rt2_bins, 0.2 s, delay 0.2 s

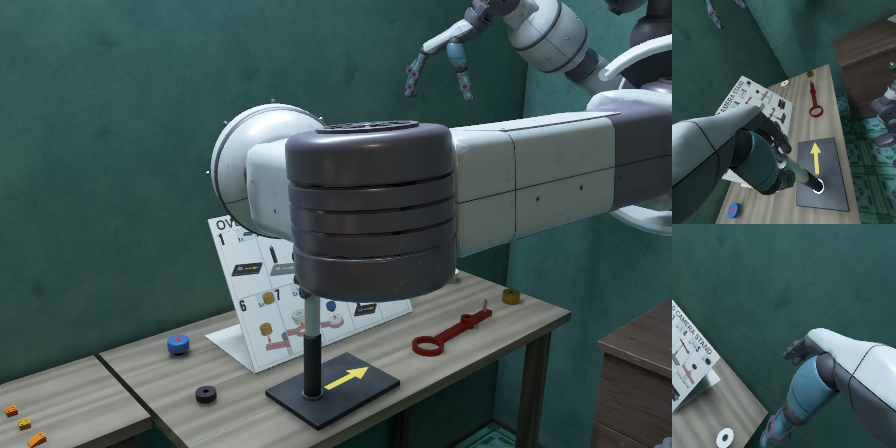R 592 -382 468, 0 0 -100, 100 0 0, 119, tips 21 -14 152, 34 130 154, 9 130 155. L 544 248 226, -1 2 -100, -15 99 2, 27, tips 21 -35 154, 34 -83 155, 9 -81 155. Camera 33 1043 627, 48 -82 -31, -86 -51 1

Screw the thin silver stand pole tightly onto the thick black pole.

0 128 128 128 128 128 128 0 128 128 128 128 128 128 128 128 128 128 127 129 129 128 135 211 128 128 128 128 131 128 128 131 128
